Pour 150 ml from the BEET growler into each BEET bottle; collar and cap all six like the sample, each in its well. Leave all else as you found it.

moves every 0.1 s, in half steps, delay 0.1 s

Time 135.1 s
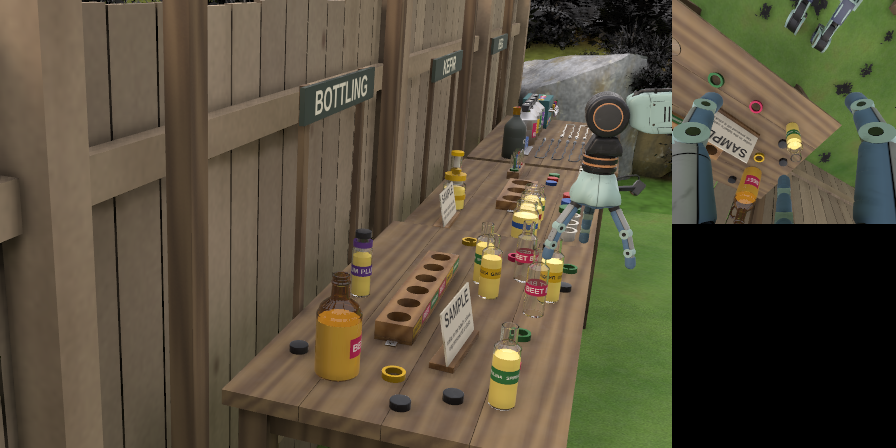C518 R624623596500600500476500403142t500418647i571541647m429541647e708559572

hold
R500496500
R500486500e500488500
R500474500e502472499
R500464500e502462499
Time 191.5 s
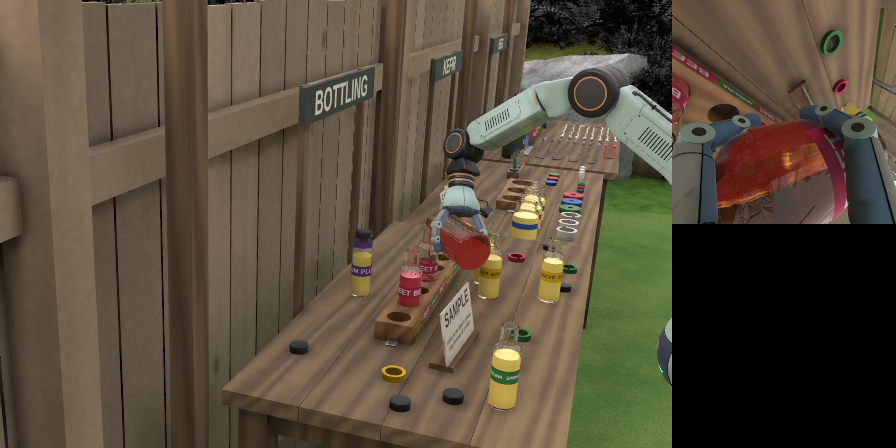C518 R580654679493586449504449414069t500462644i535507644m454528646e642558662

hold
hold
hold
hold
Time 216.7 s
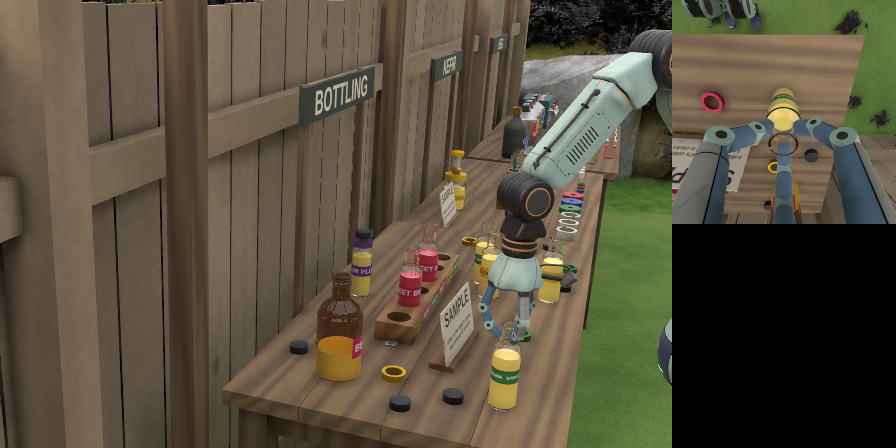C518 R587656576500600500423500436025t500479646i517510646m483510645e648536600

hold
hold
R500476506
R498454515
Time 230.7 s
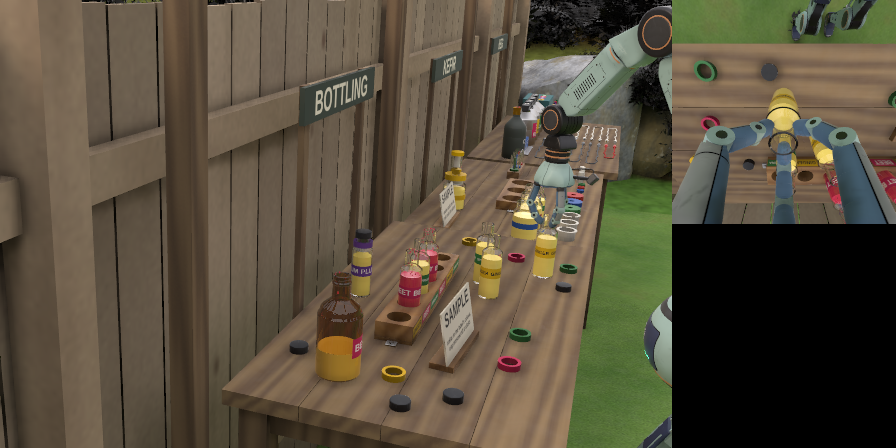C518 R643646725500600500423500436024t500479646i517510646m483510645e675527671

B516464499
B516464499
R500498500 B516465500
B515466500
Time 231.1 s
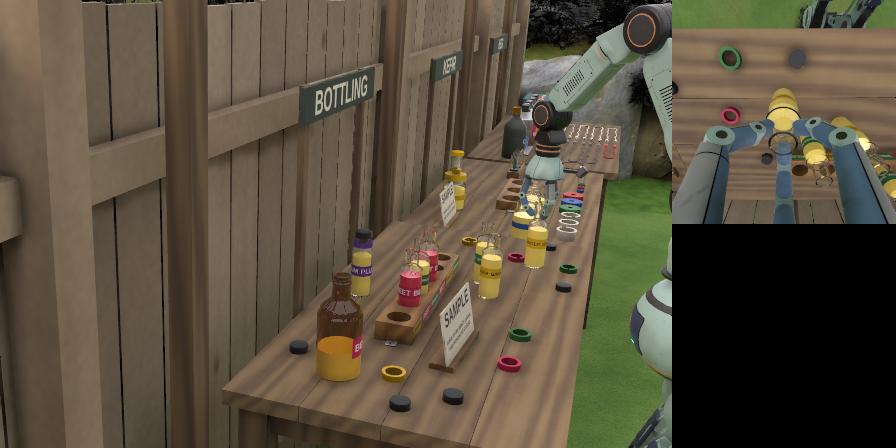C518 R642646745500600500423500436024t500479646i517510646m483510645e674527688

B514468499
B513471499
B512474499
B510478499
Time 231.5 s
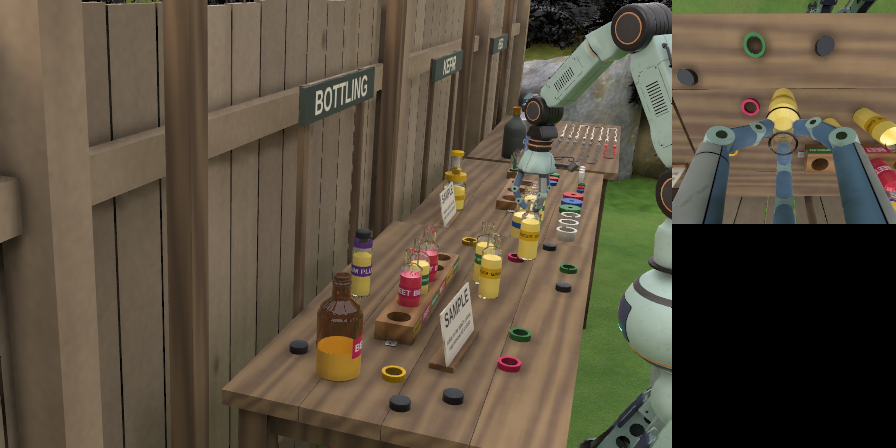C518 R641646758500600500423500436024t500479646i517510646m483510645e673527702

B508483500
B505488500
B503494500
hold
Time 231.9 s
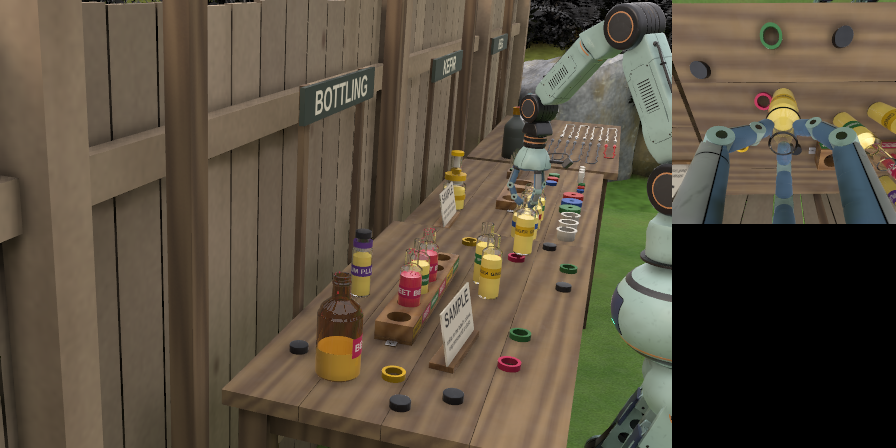C518 R640646766500600499423500436024t500479646i517510646m483510645e672527709

hold
hold
hold
hold
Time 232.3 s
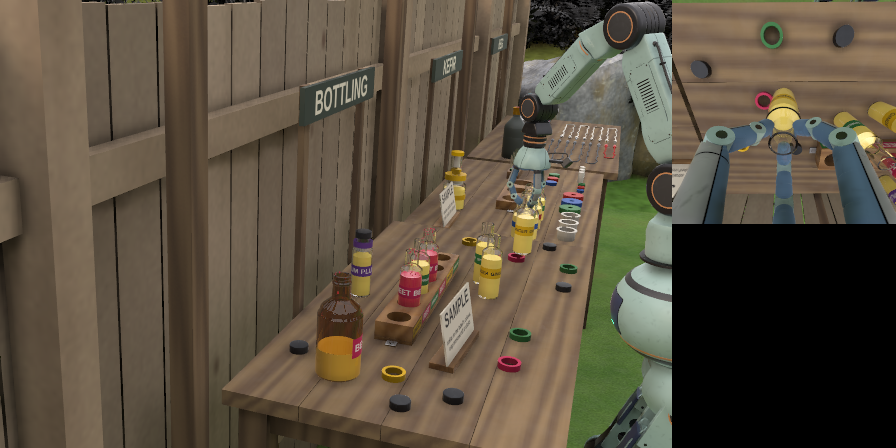C518 R640646766500600500423500436024t500479646i517510646m483510645e672527708

R494492500
R485486498i477483484m522484486
R463486497
R439490493
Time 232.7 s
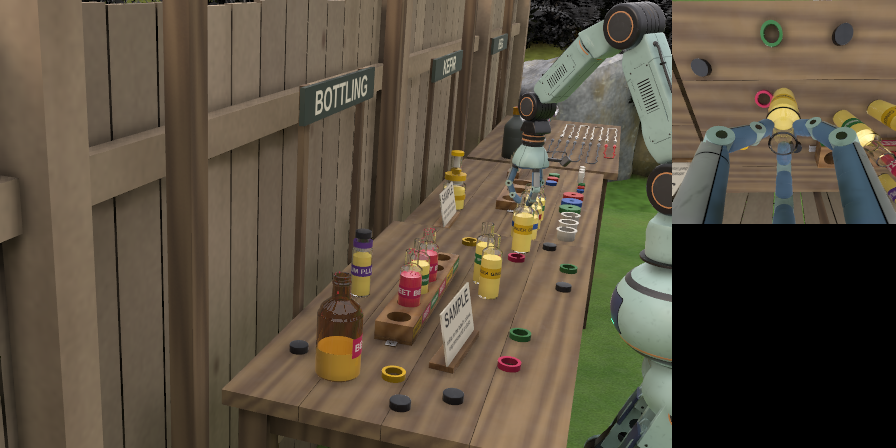C518 R636644765500600500423500436024t500479646i517510646m483510646e671527708

R414492493
R401492491
R393490487
R399488483
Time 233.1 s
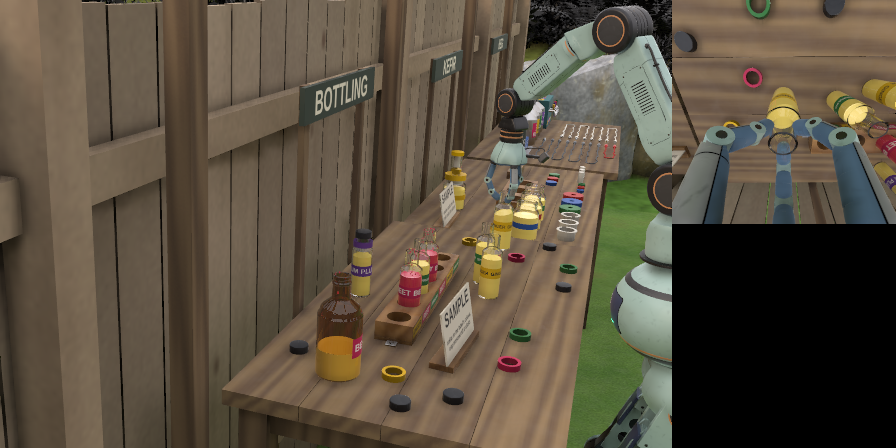C518 R619643764501600500423500436024t500479646i517510646m483509646e663531709

R403488469
R410488452
R423486434
R436486421
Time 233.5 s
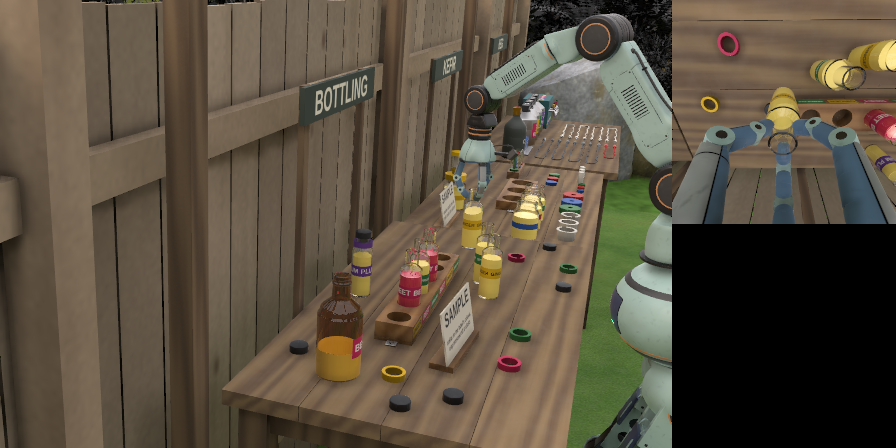C518 R598640756501600500423501436024t500479646i517510646m483509646e654534706

R441490416
R439494418
R433500426
R431508439
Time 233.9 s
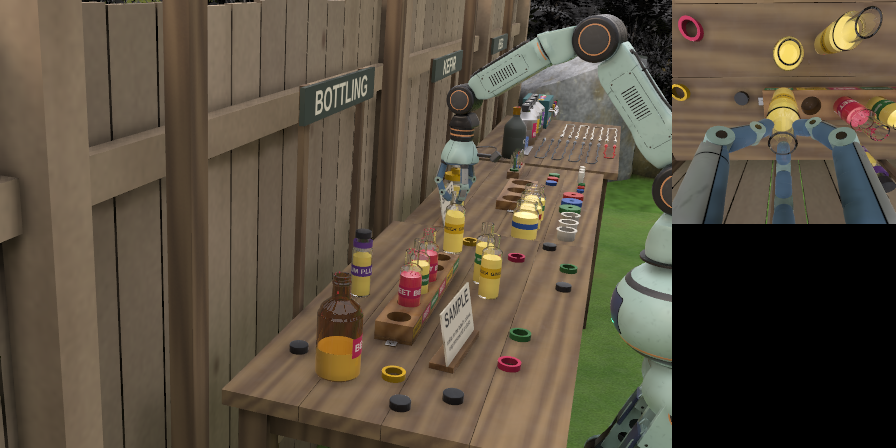C518 R582639736500600500423500437024t500479646i517510646m483509646e649535699

R443510457i478482484m522485485
R459508475
R480502489
hold
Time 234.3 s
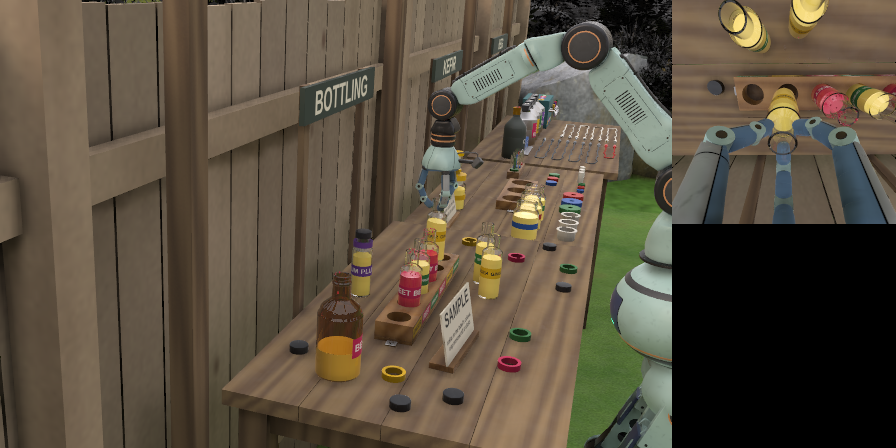C518 R573641730501600500423500436024t500479646i517509646m483509645e643539698

hold
hold
R500500500
R503502497
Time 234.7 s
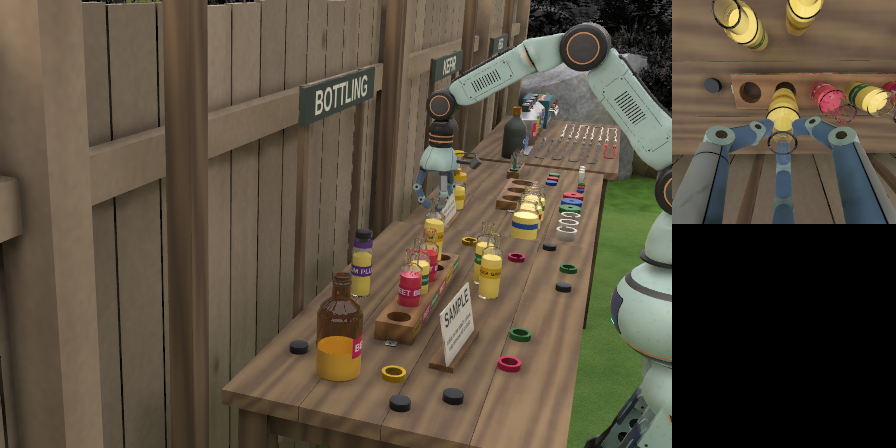C518 R573641729500600500423500436024t500478646i517509646m483509645e643539698

R506504494
R508504491502500499500
R506504494
R505504494
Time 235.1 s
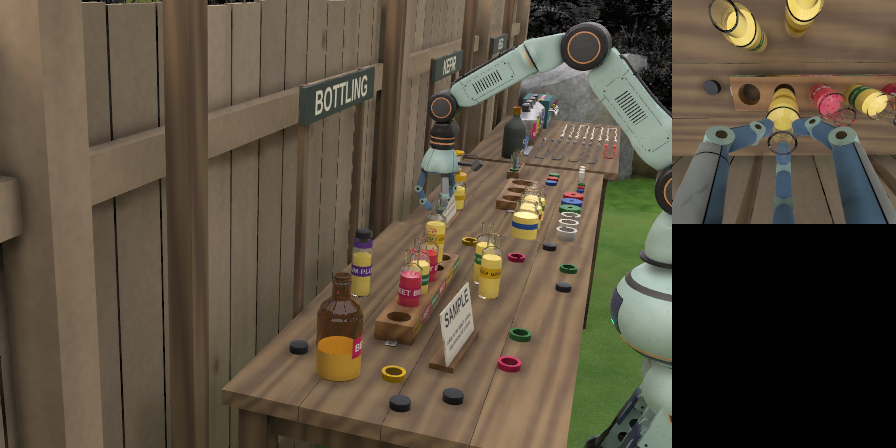C518 R574642728500600501423501436024t500478646i517509646m483509645e644538697

R503508497
R502510499
R500510500
R500508500
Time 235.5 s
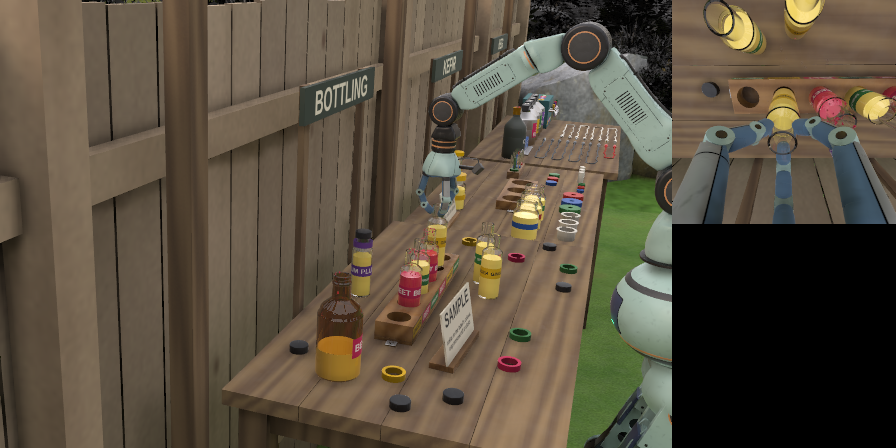C518 R575644728500600501423501436024t500478646i517509646m483509645e643539697

R500508500
R500510500
R500510500
R500508500
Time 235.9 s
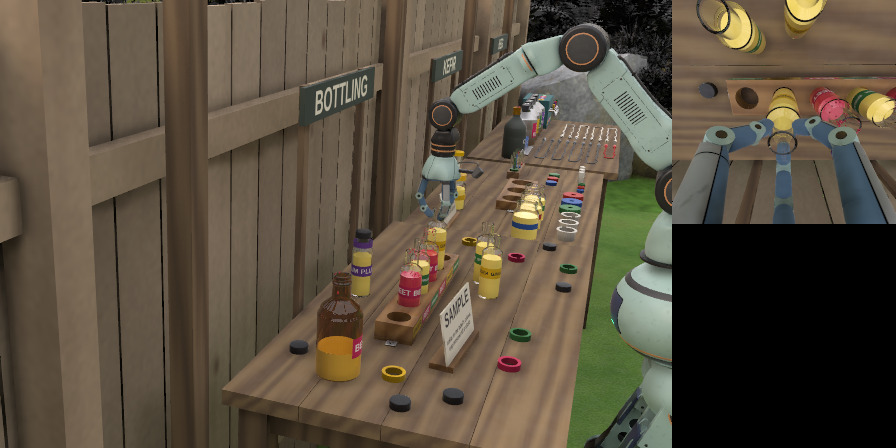C518 R575647728501600500423501436024t500478646i517509646m483509645e642540698

R500508500
R500510500m521485486
R502510499
R502510499
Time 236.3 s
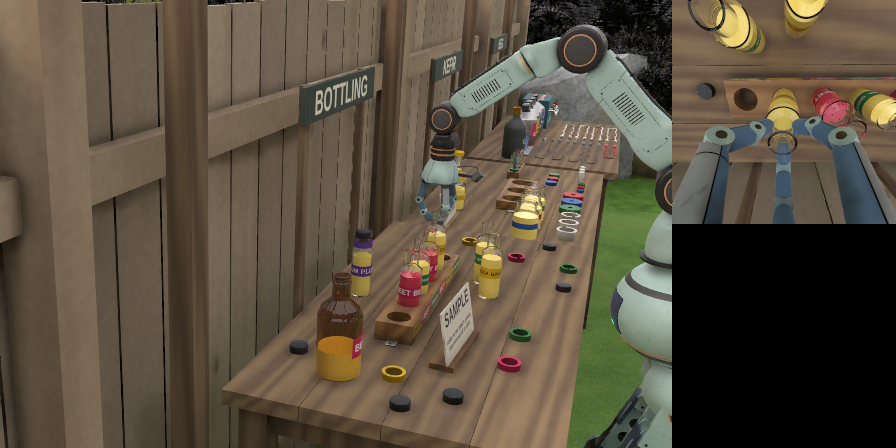C518 R575649728500600501423501436024t500478646i517509646m483509645e642540698

R500510500
R500510500
R500510500
R500510500
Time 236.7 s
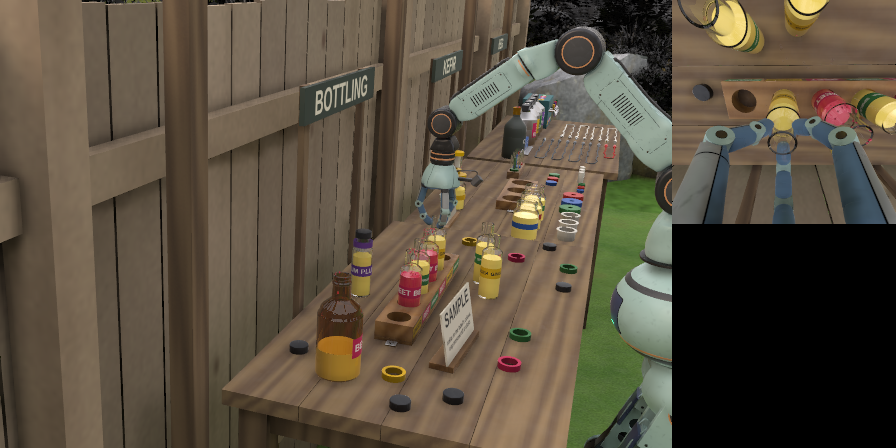C518 R575652728500600500423501436024t500478646i517509646m483509645e641542699

R500508500
R502508499
R502508499
hold
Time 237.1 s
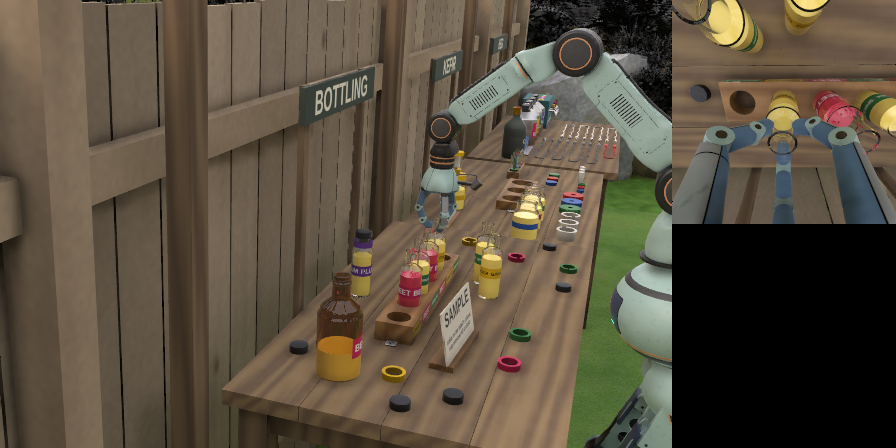C518 R575654728500600501423501436024t500479646i517509646m483509645e640542699

hold
R500498500
hold
hold
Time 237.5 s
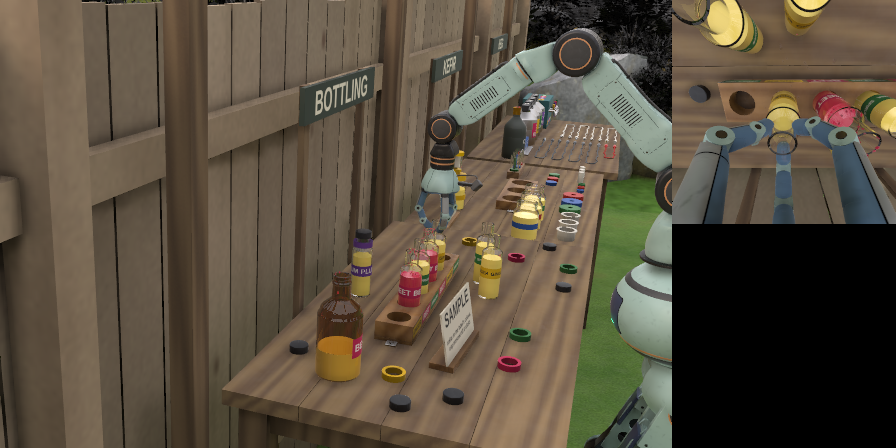C518 R575654728501600501423501436024t500478646i517509646m483509645e640542699

hold
R500502500t500515493i484488490m515488491
Rt500505498i495496498m505496498
R500500500t500499500i501501500m499501500
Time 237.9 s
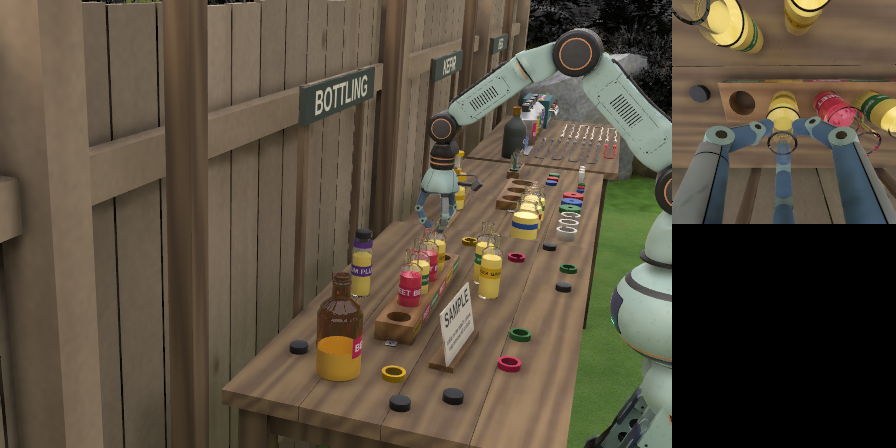C518 R575654728500600501423501436025t500478646i517509646m482509646e640542699

Rt500497500i503502500m497502500
Rt500495500i506503500m496503500
Rt500492500i509505500m492505500
Rt500495500i507504500m492505500
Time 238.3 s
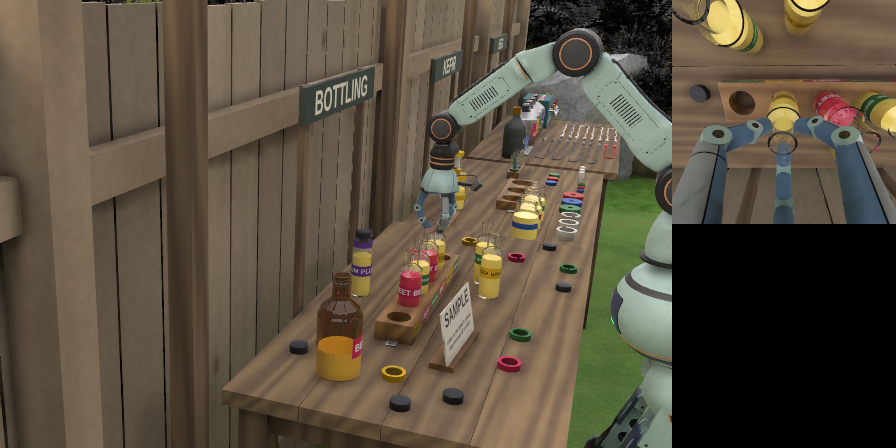C518 R575654728500600501423501436034t500473646i521512646m479512646e640542699

Ri504503500m495503500
Rm499501501
hold
R500496500
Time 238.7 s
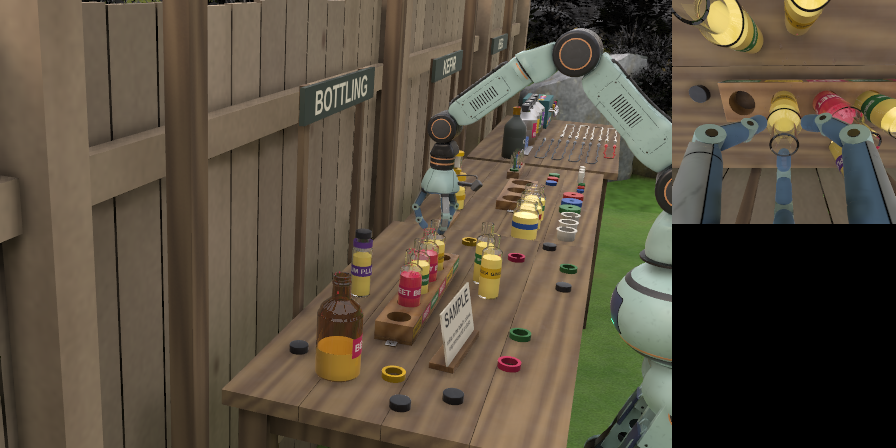C518 R575654728500600501423501436045t500470646i527515646m473515646e640542699

R502478499
R509460501500498500500
R531452505500496500500
R557454510500492500500
